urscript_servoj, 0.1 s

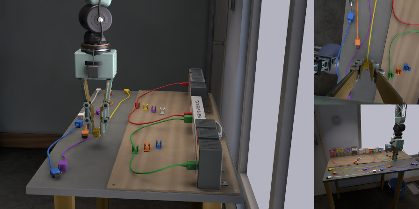R joints -26 45 139 0 -5 114, 481 218 867, 1 0 -100, 100 3 1, 21. Torso joints 222. Base. Camera 730 -1161 1330, -4 96 -27, 100 5 3
servoj([-0.4492, 0.7875, 2.4344, -0.0040, -0.0880, 1.9951])
rq_move(225)
set_torso([0.222])
set_base([0.000, 0.000, 0.0000])

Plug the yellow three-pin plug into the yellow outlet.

servoj([-0.4471, 0.7425, 2.3678, -0.0556, 0.0315, 1.8876])
rq_move(255)
